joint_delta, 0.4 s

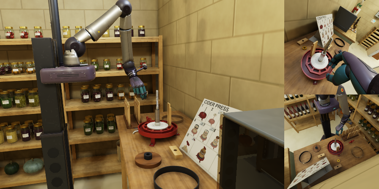R joints -4 53 22 118 94 -56 3, 441 34 240, 19 2 -98, 14 -99 1, 25, tips 15 27 124, 24 67 125, 6 66 125, -10 40 66, -21 39 60. Torso joints 963. Base. Camera 199 -1204 515, 19 96 -20, 98 -20 -3

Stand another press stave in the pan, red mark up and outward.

R460489477626257538511499t500499500i500499500m500500500r500500499l500500500
